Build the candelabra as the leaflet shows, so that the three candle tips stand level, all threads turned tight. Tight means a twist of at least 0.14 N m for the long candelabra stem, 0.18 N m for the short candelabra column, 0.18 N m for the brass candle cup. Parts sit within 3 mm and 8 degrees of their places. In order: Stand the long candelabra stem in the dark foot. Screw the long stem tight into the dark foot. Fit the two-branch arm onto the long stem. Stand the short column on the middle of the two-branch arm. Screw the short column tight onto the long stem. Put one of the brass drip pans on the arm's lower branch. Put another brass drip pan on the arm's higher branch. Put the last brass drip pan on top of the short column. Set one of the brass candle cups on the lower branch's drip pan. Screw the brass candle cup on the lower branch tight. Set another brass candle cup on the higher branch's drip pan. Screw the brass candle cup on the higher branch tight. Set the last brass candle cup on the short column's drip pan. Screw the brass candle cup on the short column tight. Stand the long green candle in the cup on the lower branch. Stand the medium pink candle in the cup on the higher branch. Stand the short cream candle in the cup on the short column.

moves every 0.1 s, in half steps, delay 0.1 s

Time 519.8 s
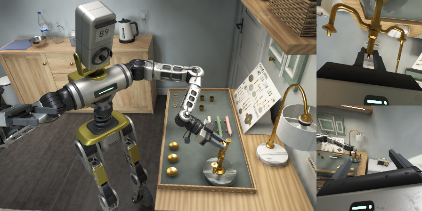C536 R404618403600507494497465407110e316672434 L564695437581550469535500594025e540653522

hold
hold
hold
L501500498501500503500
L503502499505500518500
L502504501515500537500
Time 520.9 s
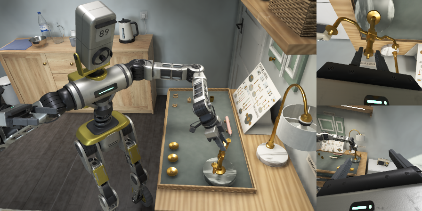C536 R404618403600507494497465407110e316672434 L564697438535593488529502596036e539648515

L488506502505418559500
L494504504504400537500
L498502504502392516500
L500500500500390504500e498500495
L502500501498390499500
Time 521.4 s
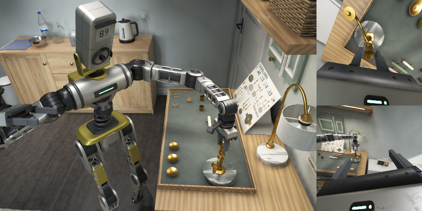C536 R404618403600507494497465407110e316672434 L562698438500600500448500586036e537649506

L502500501499402497500
L500502500501428498500
L500500500500456500500
L500500500
L500500500500496500500
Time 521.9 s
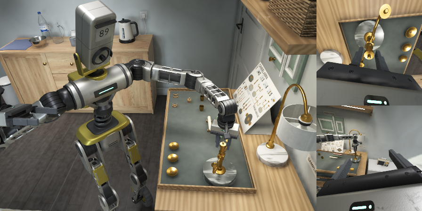C536 R404618403600507494497465407110e316672434 L562698438500600500406501535036e537650506

hold
L500500500500500500500
L502500501500500500464
hold
L501502498500524500500
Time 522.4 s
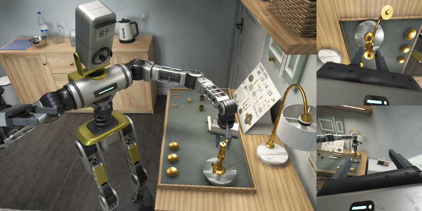C536 R404618403600507494497465407110e316672434 L562698438500600500406500535025e537650506

L501502498500570500500e501492498
L501502498500602500500
L500502500500614500500
L500502500500616500500
L500502500500614500500
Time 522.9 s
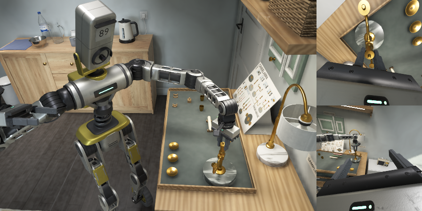C536 R404618403600507494497465407110e316672434 L562698438500600500455500589025e537649506

L500502500501614498500e502494496
L500502500501616498500
L500502500500616500500
L500502500500614500500
L499502502501614498500e502494501
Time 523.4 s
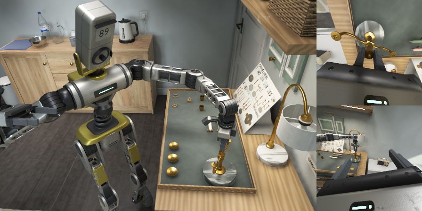C536 R404618403600507494497465407110e316672434 L562698438500600500554501584025e537648506

L499502502501616498500
L501502503500616500500
L501502503501614498500
L501502503501614498500e501494503
L501502503501614498500
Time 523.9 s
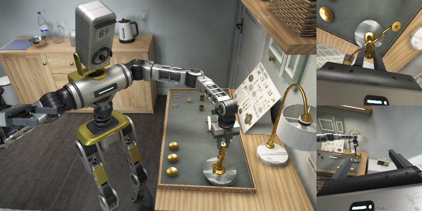C536 R404618403600507494497465407110e316672434 L562698438500600500600500505025e537648506

L501502503501614498500
L502502501501614498500
L504502502501614498500
L504502502501616498500e500490504
L504502502501616498500
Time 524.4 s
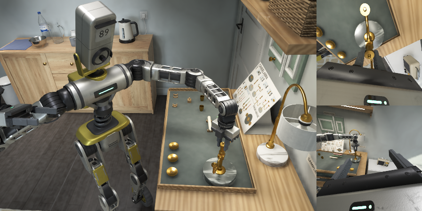C536 R404618403600507494497465407110e316672434 L561698438500600500546500411025e537647506

L504502502500614500500
L504502502500614500500
L502502501498614499500
L503502499498590499511
L503502499500546500500
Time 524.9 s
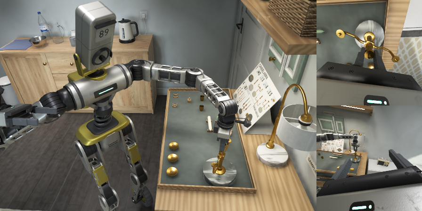C536 R404618403600507494497465407110e316672433 L561699438500600500447500415025e537647506

hold
hold
L500498500498474499500
L500498500498430499500e502496501
L500500500500398500500
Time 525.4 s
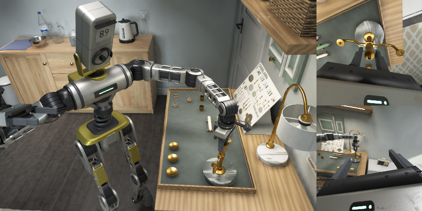C536 R404618403600507494497465407110e316672434 L562699438500600500449500414036e537646506

L500500500500388500500
L500502500500386500500e501502498
L500500500500384500500
L500498500500384500500
L500500500500386500500e500498500
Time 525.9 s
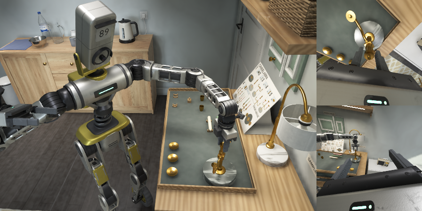C536 R404618403600507494497465407110e316672434 L562699438500600500538500407036e537647506

L500500500500386500500
L500500500500384500500
L500500500499384502500
L500502500499386502500
L500500500500386500500e500498500
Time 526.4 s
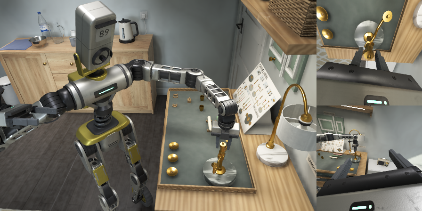C536 R404618403600507494497465407110e316672434 L562699438500600500600500497036e537648506

L500500500500386500500
L500498500500386500500
L500500500500386500500
L500500500500384500500e501498498
L498500499500384500500
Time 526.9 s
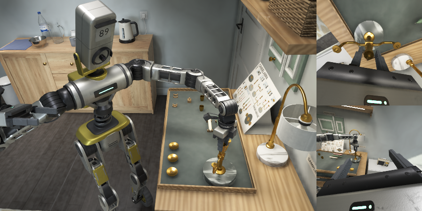C536 R404618403600507494497465407110e316672434 L562699438500600500553500585036e537648506

L500500500500386500500
L500500500500386500500
L500500500499386502500
L500500500500386500500e499502502
L500500500500386500500
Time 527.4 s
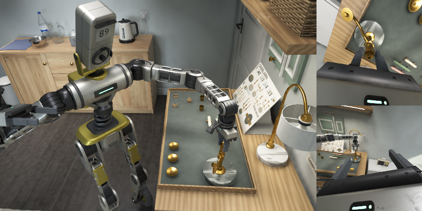C536 R404618403600507494497465407110e316672434 L562699438500600500453500588036e537649505

L500500500500384500500
L500500500500410500500
L500500500500454500500
hold
hold
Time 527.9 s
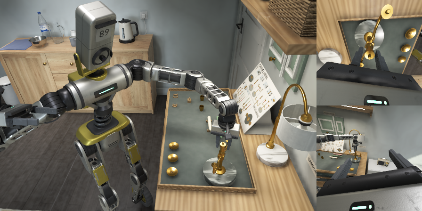C536 R404618403600507494497465407110e316672434 L562699438500600500406500534036e537650505

hold
L500500500500502500464
L499500497498508499500
L501502498499546497500e502494501
L501502498500588500500
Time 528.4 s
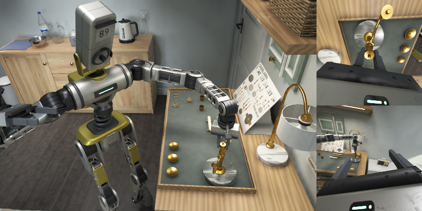C536 R404618403600507494497465407110e316672434 L562699438500600500408500540025e537650506

L501502498500610500500
L498502499500616500500
L500502500500616500500e501492503
L500502500500614500500
L500502500501614498500
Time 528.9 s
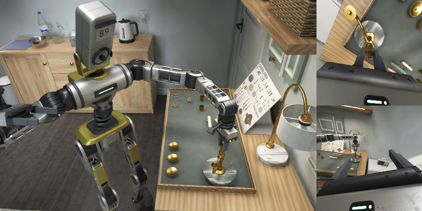C536 R404618403600507494497465407110e316672434 L562699438500600500484500599025e537648506

L498502499501616498500
L500502500500616500500
L500502500500614500500e501494503
L500502500500614500500
L500502500500616500500
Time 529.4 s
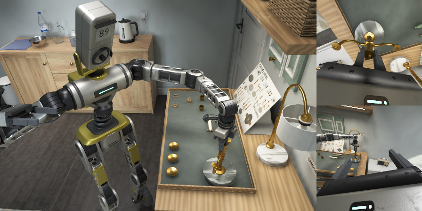C536 R404618403600507494497465407110e316672434 L562699438500600500577500563025e537648506

L500502500501616498500
L500502500501614498500
L500502500501614498500e501494498
L502502501501614498500
L502502501501614498500
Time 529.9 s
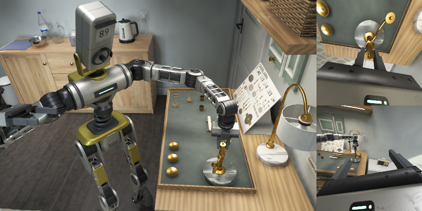C536 R404618403600507494497465407110e316672434 L562699438500600500593500464025e537647506

L502502501501616498500
L502502501501616498500e501494503
L502502501500614500500
L502502501500614500500
L502502501501614498500
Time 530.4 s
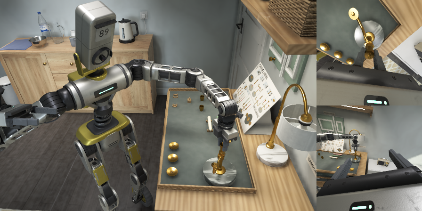C536 R404618403600507494497465407110e316672434 L562699438500600500516500401025e537647506

L503502499498616499500
L503502499500608500511e499496502
L501502498500568500500
L503502499498526499500
hold
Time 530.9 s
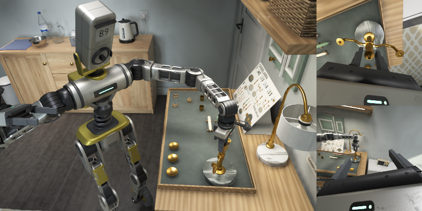C536 R404618403600507494497465407110e316672434 L562699438500600500438500421036e537646506

L500498500500492500500
L498498499500452500500
L500500500500412500500
L500500500500390500500e500498500
L500500500500386500500
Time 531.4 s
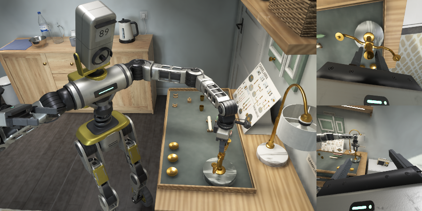C536 R404618403600507494497465407110e316672434 L562699438500600500476500403036e537647506

L500500500500384500500
L500500500500384500500
L500500500500386500500e499500502
L500500500499386502500
L500500500499386502500
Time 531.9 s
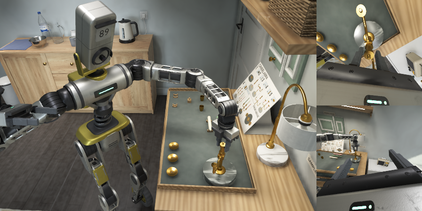C536 R404618403600507494497465407110e316672434 L562699438500600500572500431036e537647506

L500500500500384500500
L500500500500386500500e501496498
L500500500500386500500
L500500500500384500500
L500502500500384500500
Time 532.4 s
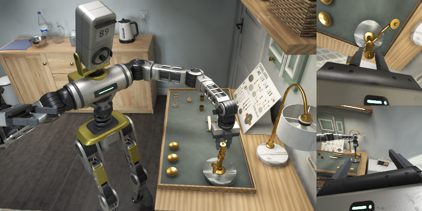C536 R404618403600507494497465407110e316672434 L562699438500600500598500517036e537647506

L500500500500386500500
L500500500500386500500e499500502
L498500499497386501500
L500498500497386501500
L502500501500386500500
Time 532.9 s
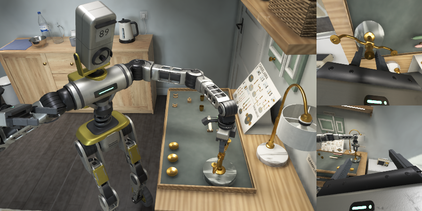C536 R404618403600507494497465407110e316672434 L562699438500600500524500597036e537649506

L500500500500384500500e500502496
L498500499500384500500
L500500500500386500500
L500502500499386502500e500502500
L500500500500392500500
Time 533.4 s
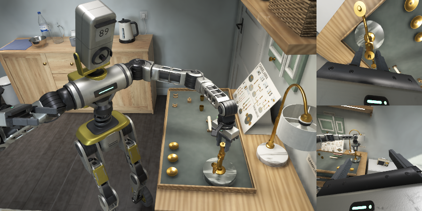C536 R404618403600507494497465407110e316672434 L562699438500600500428500569036e537650505

L500498500500432500500
L500500500500474500500
hold
hold
L498500499498502499464
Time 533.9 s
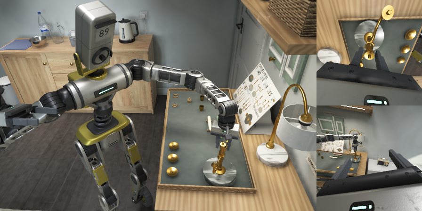C536 R404618403600507494497465407110e316672434 L562699438500600500406500534036e537650505

L498500499498508499500
L500500500500546500500
L500500500500588500500
L500500500500610500500
L500500500500614500500e502488501
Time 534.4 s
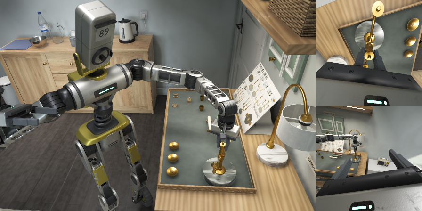C536 R404618403600507494497465407110e316672434 L562699438500600499429500570025e537650506

L500500500501616498500
L502500501501616498500
L502500501501616498500
L500500500500614500500
L501500498500614500500
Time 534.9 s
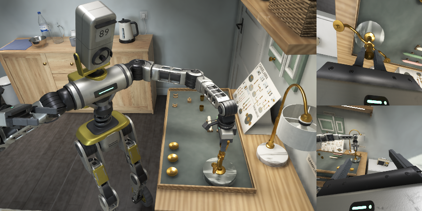C536 R404618403600507494497465407110e316672434 L562699438500600500526500597025e537649506

L501500498501614498500e500492500
L501500498501616498500
L501500498501616498500
L501500498500614500500
L501500498500614500500
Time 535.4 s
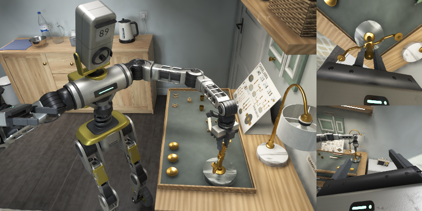C536 R404618403600507494497465407110e316672434 L562699438500600500597500526025e537648506

L501500498501616498500e500492500
L499500497501616498500
L499500497501614498500
L499500497498614499500
L499500497498616499500
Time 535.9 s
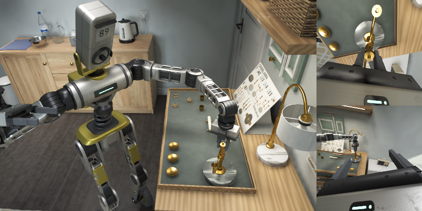C536 R404618403600507494497465407110e316672434 L562699438500600500571500430025e537647506

L498500499501616498500e500494504
L498500499501616498500
L498500499500616500500
L498500499500614500500
L498500499500606500511e500492504
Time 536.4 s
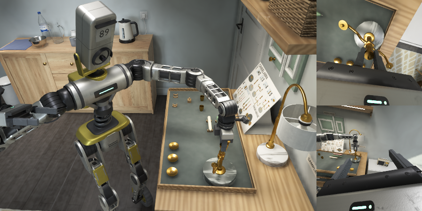C536 R404618403600507494497465407110e316672434 L562699438500600500474500403025e537647506

L498500499500568500500
L500498500500526500500
hold
L502500501500492500500
L500502500500454500500
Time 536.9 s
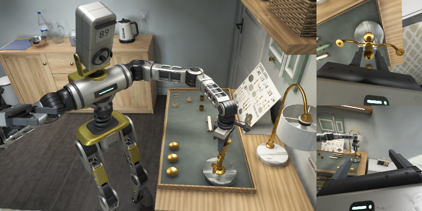C536 R404618403600507494497465407110e316672433 L562699438500600500438500421036e537646506

L500502500500412500500
L500500500500390500500
L500500500500386500500
L500500500499384502500
L500500500500384500500e499496502
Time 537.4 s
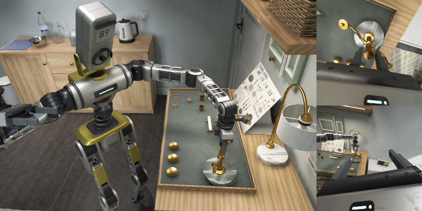C536 R404618403600507494497465407110e316672433 L562699438500600500517500402036e537647506

L500500500500386500500
L500500500500386500500
L499502502500386500500
L500500500500386500500
L500500500499384502500e500498500
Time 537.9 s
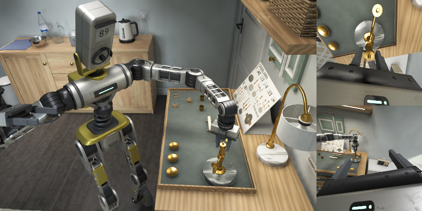C536 R404618403600507494497465407110e316672434 L562699438500600500594500466036e537648506

L500498500499384502500
L500498500500386500500
L500500500500386500500
L500502500500386500500
L500502500500386500500e500502500
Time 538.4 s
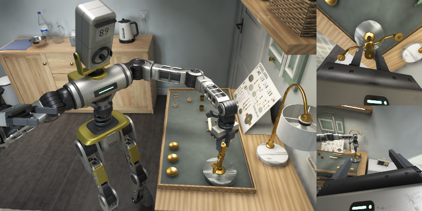C536 R404618403600507494497465407110e317672434 L562699438500600500576500564036e537649506

L500500500500386500500
L500498500500384500500
L500500500499384502500e500500500
L500500500498386499500
L500500500498386499500
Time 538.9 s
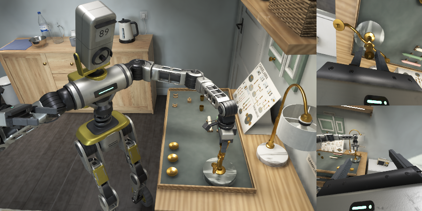C536 R404618403600507494497465407110e316672434 L562699438500600500482500598036e537649506

L500500500499386502500
L502500501499384502500e501500498
L500500500500392500500
L498500499500432500500
L498500499500474500500
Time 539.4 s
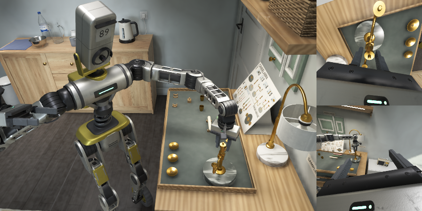C536 R404618403600507494497465407110e316672434 L562699438500600500408500539036e537650506

hold
hold
L502500501500502500464
L502498501500508500500
L500498500500540500500
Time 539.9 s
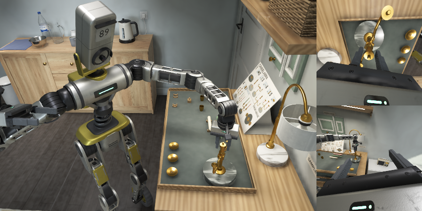C536 R404618403600507494497465407110e316672434 L562699438500600500407500536025e537650506

L500498500500578500500
L500498500500604500500
L500498500500612500500e501494498
L500500500501614498500
L500500500501614498500
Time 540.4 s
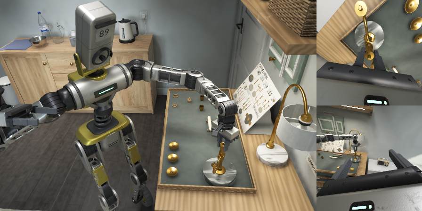C536 R404618403600507494497465407110e316672434 L562699438500600500460500591025e537649506

L500500500500614500500e501494498
L500500500500616500500
L500500500500616500500
L500500500501614498500
L500500500501614498500e501494498
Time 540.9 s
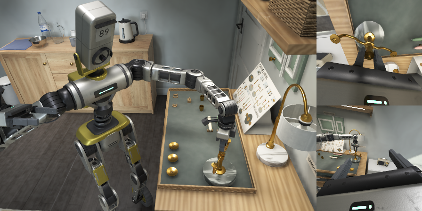C536 R404618403600507494497465407110e316672434 L562699438500600500559500581025e537649506

L501500498500616500500
L501500498500616500500
L500500500501614498500
L500500500501614498500e501494503
L501500498500616500500
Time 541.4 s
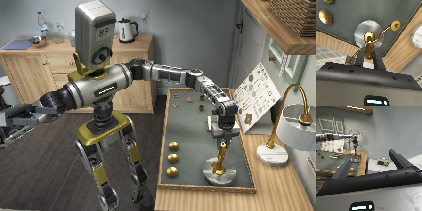C536 R404618403600507494497465407110e316672434 L562699438500600500599500490025e537648506

L501500498500616500500
L500500500499614497500
L500500500498614499500e502492505
L498500499500614500500
L498500499500610500500
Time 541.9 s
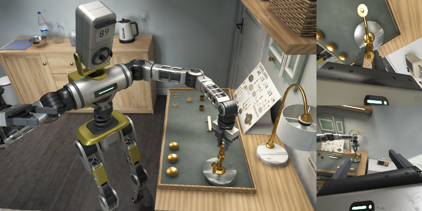C536 R404618403600507494497465407110e316672434 L562700438500600500541500409025e537646506

L500500500500602500500
L498500499500588500500
L500500500500570500500
L500500500500552500500
L500500500500538500500
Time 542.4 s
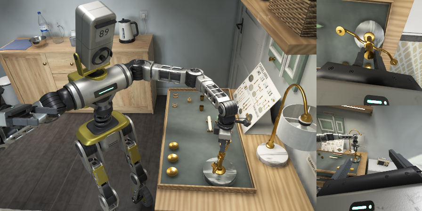C536 R404618403600507494497465407110e316672434 L562700438500600500465500406026e537647506

L500500500500526500500
L500500500498518499500
hold
L500500500500504500500
hold
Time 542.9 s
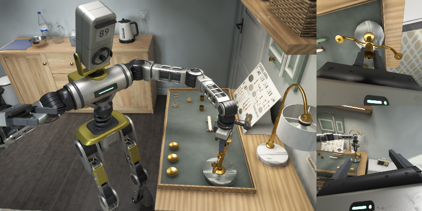C536 R404618403600507494497465407110e316672434 L562700438500600500450500414025e537647506

hold
L500500500500502500511
hold
hold
hold
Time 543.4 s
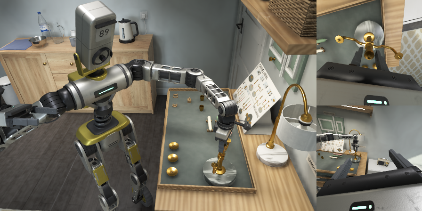C536 R404618403600507494497465407110e316672434 L562700438500600500449500414036e537647506

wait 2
L500486500e501488498
L498470499e501478503
L490454502500498500500
L475454507497492501536
L450484509484468502500
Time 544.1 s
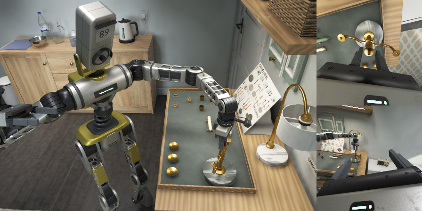C536 R404618403600507494497465407110e316672433 L560693438500600500450500414036e538643508

L429524513472444505500
L422544514465428511500
L424546510462420516500
L426546509462420523500
L426544509461422529500
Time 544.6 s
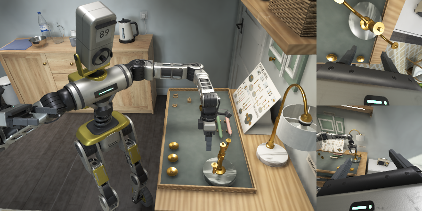C536 R404618403600507494497465407110e316672433 L542699441500596472505472404072e540651531

L425544511465422535500
L424548515474422541500e488518554
L422550519485420544500e489520535
L421552520495420546500
L422556519500420546500
